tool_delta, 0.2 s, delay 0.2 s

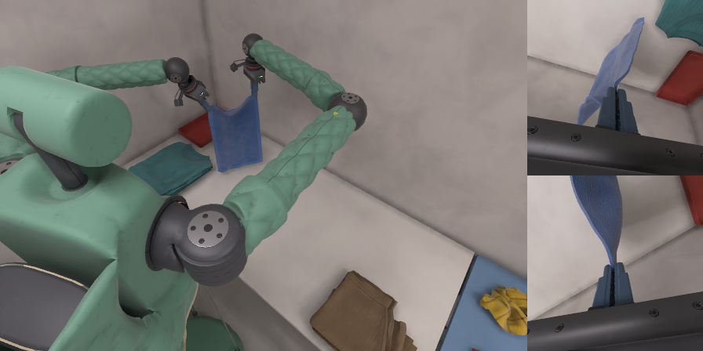R -41 674 1127, -1 100 2, -48 -2 87, 3. L -235 678 1020, 36 90 22, -73 13 67, 2. Base. Camera 1124, 0 73 68, 100 0 0

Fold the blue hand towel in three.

R497447510494500500502 L525451513495499503498 B500500500
